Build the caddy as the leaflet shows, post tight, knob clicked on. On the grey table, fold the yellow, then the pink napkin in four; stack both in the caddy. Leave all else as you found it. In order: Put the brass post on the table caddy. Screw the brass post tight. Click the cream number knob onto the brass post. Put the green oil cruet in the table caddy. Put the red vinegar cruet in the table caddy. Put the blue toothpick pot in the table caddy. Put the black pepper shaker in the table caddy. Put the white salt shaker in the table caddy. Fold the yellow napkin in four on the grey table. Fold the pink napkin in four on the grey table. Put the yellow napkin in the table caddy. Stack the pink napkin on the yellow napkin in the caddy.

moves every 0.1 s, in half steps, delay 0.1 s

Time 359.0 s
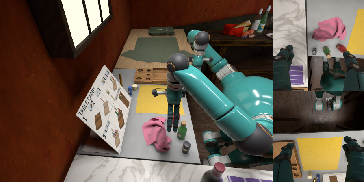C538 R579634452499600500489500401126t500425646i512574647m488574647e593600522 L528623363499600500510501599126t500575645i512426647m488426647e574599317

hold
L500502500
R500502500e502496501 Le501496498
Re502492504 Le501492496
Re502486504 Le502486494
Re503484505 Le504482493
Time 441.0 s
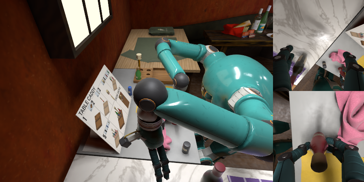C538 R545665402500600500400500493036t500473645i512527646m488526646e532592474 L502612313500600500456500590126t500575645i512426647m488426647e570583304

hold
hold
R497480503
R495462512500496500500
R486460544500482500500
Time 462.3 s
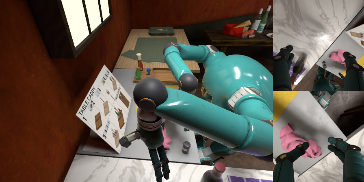C538 R545650369500600501568500427049t500467646i512532647m488533647e544592444 L502612313500600500456500590126t500575645i512426647m488426647e570583304

R516518421
R510514445499498502500
R505506473
hold
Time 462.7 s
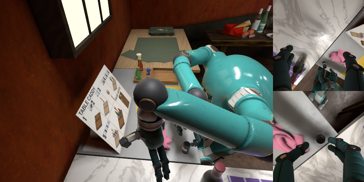C538 R547653357500600501569501427049t500467646i512532647m488533647e552596432 L502612313500600500456500590126t500575645i512426647m488426647e570583304

hold
hold
R497516497t500501500m500499500
R495534496t500504499i500497499m500496499
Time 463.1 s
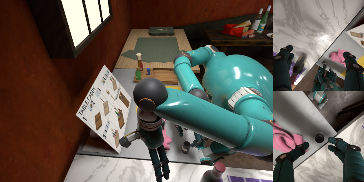C538 R547654356500600500569500427049t500467646i512532647m488532647e552596431 L502612313500600500456500590126t500575645i512426647m488426647e570583304

R497550495498500499500t500503500i500497500m500497500e497520497
R498554496t500505499i500496499m500496499
R498550499t500500501i500500501m500499500
R500540500t500499500i500500501
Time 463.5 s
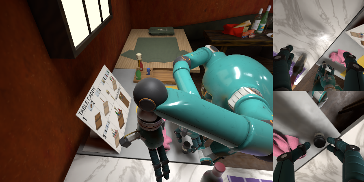C538 R546664356500600500569500428041t500471645i512529646m488529646e552600430 L502612313500600500456500590126t500575645i512426647m488426647e570583304

R500522500m500501500
R500508500
Ri500500499
Rt500504500i500495499m500496500
Ri500494499
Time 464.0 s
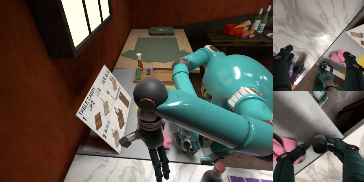C538 R546668355500600500569500428043t500469645i512529647m488529646e551604430 L502612313500600500456500590126t500575645i512426647m488426647e570583304

Rt500504500i500495500m500496500
Rt500504500i500496500m500496500
Rt500504500i500496500m500496500
Rt500504500i500495500m500496500
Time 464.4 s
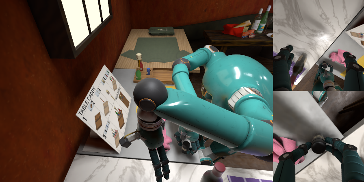C538 R546668355500600500569500428031t500475645i512523646m488524646e551604430 L502612313500600500456500590126t500575645i512426647m488426647e570583304

Rt500504500i500501500m500496500
Rt500499500i500501500m500496500
Rm500496500
Rm500496500
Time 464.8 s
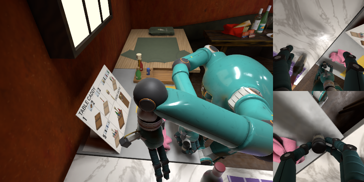C538 R546668355500600500569500428029t500476646i512524647m488519646e551604430 L502612313500600500456500590126t500575645i512426647m488426647e570583304

Rm500496500
Rm500496500
Rm500496500
Rt500502500i500498500m500499500
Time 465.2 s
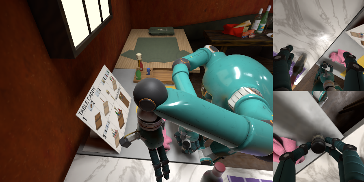C538 R546668355500600500569500428028t500475645i512524647m488516647e551604430 L502612313500600500456500590126t500575645i512426647m488426647e570583304

Rt500506499i500495499m500497499
Rt500507498
Ri500495498m500495498
Rt500507498i500494498m500494498
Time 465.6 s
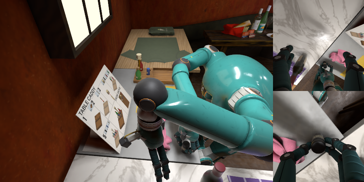C538 R546668355500600500569500428025t500477645i512522646m488515646e551604430 L502612313500600500456500590126t500575645i512426647m488426647e570583304

Rt500508498i500493498m500493498
Rt500509498
hold
R500496500t500509497
R499480504
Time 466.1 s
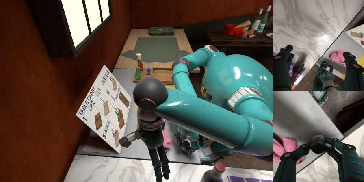C538 R546668355500600500569500428024t500477645i512522646m488514646e551604430 L502612313500600500456500590126t500575645i512426647m488426647e570583304

R497462513
R490456545
R487458576i500492498m500493497e450458576
R483458599t500510497i500491498m500492497e445456598
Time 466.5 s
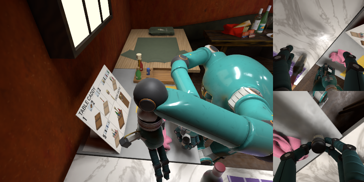C538 R546662360500600500569500428024t500478645i512522646m488514646e548600435 L502612313500600500456500590126t500575645i512426647m488426647e570583304

R482458606t500512496i500490497m500491496e451462603
R482456606e459468605
R482458603i500490497e469472603
R482458603m500492497e478474602
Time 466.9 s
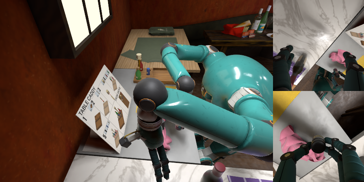C538 R542653381500600499569499428023t500478645i512522646m488513646e537591457 L502612313500600500456500590126t500575645i512426647m488426647e570583304

R482460606e485476603
R482462606e491482606
R482466606e497486604
R481476608e503492606
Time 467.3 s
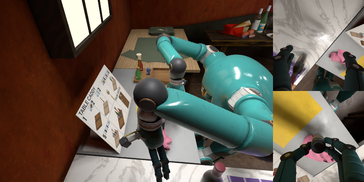C538 R538644404500600499569499427023t500478645i512522646m488513646e534586479 L502612313500600500456500590126t500575645i512426647m488426647e570583304

R479486609500498500500e509500609
R481494611e515508608
R482498612e523510608
R481500611e532510604
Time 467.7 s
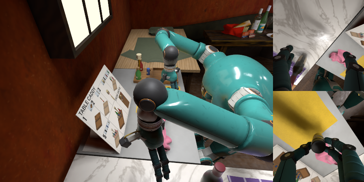C538 R534640431500600498569499428023t500478645i512522646m488513646e537586510 L502612313500600500456500590126t500575645i512426647m488426647e570583304

R481500611e538512599
R481500611e547512599
R481500611e553514594
R481500611e559514585
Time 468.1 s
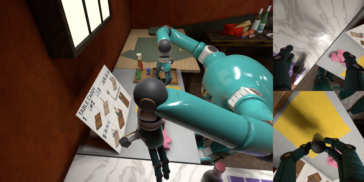C538 R530640452500600498569499428023t500478645i512522646m488513646e544588526 L502612313500600500456500590126t500575645i512426647m488426647e570583304

R481500611e564512579
R481498611e567510572
R481498611
R481500611
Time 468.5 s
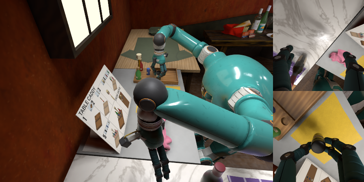C538 R527640476500600499569499428023t500478645i512522646m488513646e559591544 L502612313500600500456500590126t500575645i512426647m488426647e570583304

R481500611
R480500612500500500500
R480500612
R481500611
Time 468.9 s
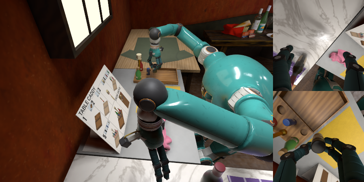C538 R523640501501600498569498428023t500478645i512522646m488513646e573594555 L502612313500600500456500590126t500575645i512426647m488426647e570583304

R481500611
R481498611
R481500608
R482508601
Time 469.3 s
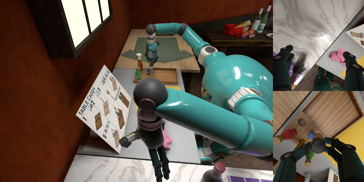C538 R519640525501600498569498428023t500478645i512522646m488513646e583595560 L502612313500600500456500590126t500575645i512426647m488426647e570583304

R484522589
R489550559500500500500
R495572530
R498570511
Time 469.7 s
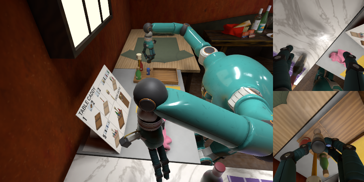C538 R516646544502600498569497428023t500478645i512522646m488513646e587597561 L502612313500600500456500590126t500575645i512426647m488426647e570583304

R499554502
R500530497
Rm500493498
hold
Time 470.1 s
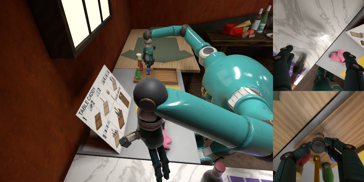C538 R515658545502600498570498428023t500478645i512522646m488513646e587599562 L502612313500600500456500590126t500575645i512426647m488426647e570583304

hold
R500502500
R502506501
R503510500
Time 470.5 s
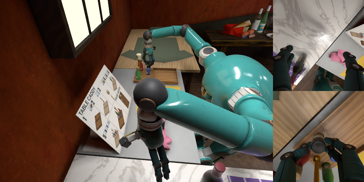C538 R515658545501600498570498428023t500478645i512522646m488514646e588599562 L502612313500600500456500590126t500575645i512426647m488426647e570583304

R503510500
R503512500
R503512500
R501510498
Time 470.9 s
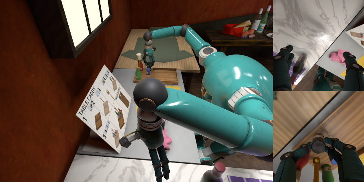C538 R516661545501600499570498428023t500478645i512522646m488514646e588599562 L502612313500600500456500590126t500575645i512426647m488426647e570583304

R501510498
R500512500
R500512500
R500500500
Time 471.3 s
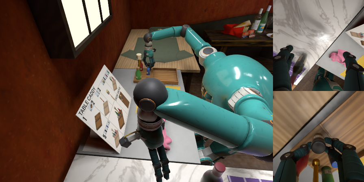C538 R516663545501600498570498428023t500478645i512522646m488514646e588599562 L502612313500600500456500590126t500575645i512426647m488426647e570583304

hold
hold
hold
hold
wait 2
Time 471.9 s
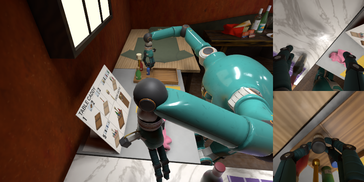C538 R516663545501600498570498428023t500478645i512522646m488514646e588599562 L502612313500600500456500590126t500575645i512426647m488426647e570583304

hold
R502502501
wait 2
R500504500
R500502500
R500500503
hold
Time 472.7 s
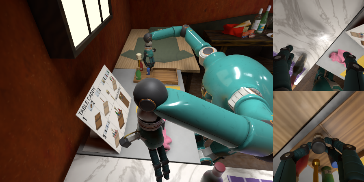C538 R516663545501600499570498428023t500478645i512522646m488514646e588599562 L502612313500600500456500590126t500575645i512426647m488426647e570583304

R500498500502502501500
R501496498
R501498498500500500500
R500502500
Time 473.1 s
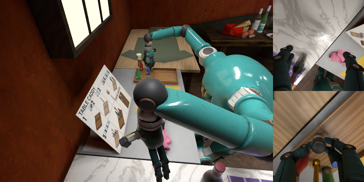C538 R516662545501600499569499428023t500478645i512522646m488514646e588599562 L502612313500600500456500590126t500575645i512426647m488426647e570583304

R500504500
R500504500
hold
R500504500
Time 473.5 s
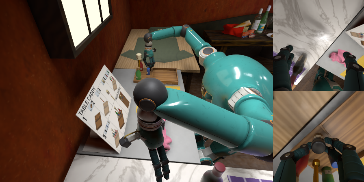C538 R516663545501600499569498428023t500478645i512522646m488514646e588599562 L502612313500600500456500590126t500575645i512426647m488426647e570583304

R501502498
R500500497
hold
R499502502
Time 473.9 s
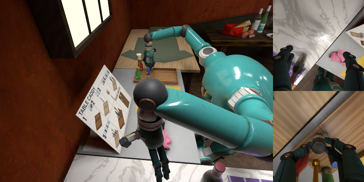C538 R516663545501600499569498428023t500478645i512522646m488514646e588599562 L502612313500600500456500590126t500575645i512426647m488426647e570583304

hold
R500504500
hold
hold
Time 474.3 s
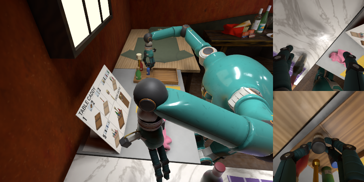C538 R516663545501600499569498428023t500478645i512522646m488514646e588599562 L502612313500600500456500590126t500575645i512426647m488426647e570583304

R497502500
R497500500
hold
R500502500
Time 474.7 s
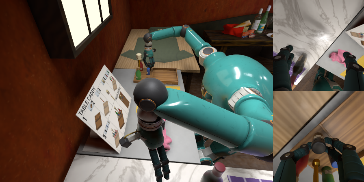C538 R516663545501600499569498428023t500478645i512522646m488514646e588599562 L502612313500600500456500590126t500575645i512426647m488426647e570583304

R500504500
hold
R499502502
R500500503
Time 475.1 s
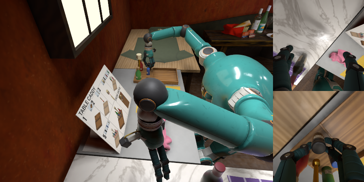C538 R516663545501600499569498428023t500478645i512522646m488514646e588599562 L502612313500600500456500590126t500575645i512426647m488426647e570583304

hold
R499502502
R500504500
R500504500
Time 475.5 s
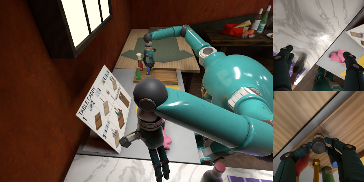C538 R516663545501600499569498428023t500478645i512522646m488514646e588599562 L502612313500600500456500590126t500575645i512426647m488426647e570583304

hold
R500502503
R500500506
hold
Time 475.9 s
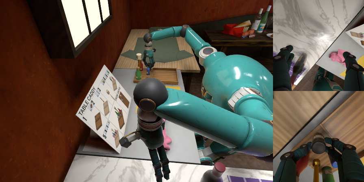C538 R516663545501600499569498428023t500478645i512522646m488514646e588599562 L502612313500600500456500590126t500575645i512426647m488426647e570583304

R503500500
R503498500
R503498500
R503496497
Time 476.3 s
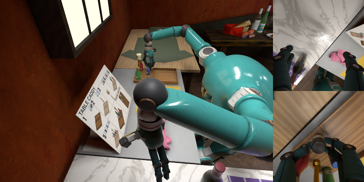C538 R516662545501600499569498428023t500478645i512522646m488514646e588599562 L502612313500600500456500590126t500575645i512426647m488426647e570583304

hold
R501500498
R500502500
R500504500
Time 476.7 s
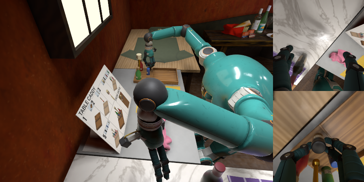C538 R517662545501600499569498428023t500478645i512522646m488514646e589599562 L502612313500600500456500590126t500575645i512426647m488426647e570583304

R500504500
R500504500
hold
hold
